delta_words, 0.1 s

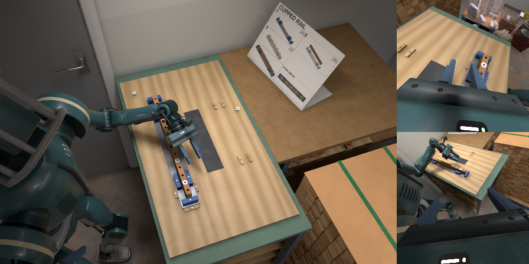R -228 869 226, 38 61 70, 88 0 -48, 110. L -12 1134 679, 47 56 -68, -82 0 -57, 34. Base. Camera 1248, 0 82 58, 100 0 0

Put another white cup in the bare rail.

R right 0 L right 25 down 1 away 52 ccw 7
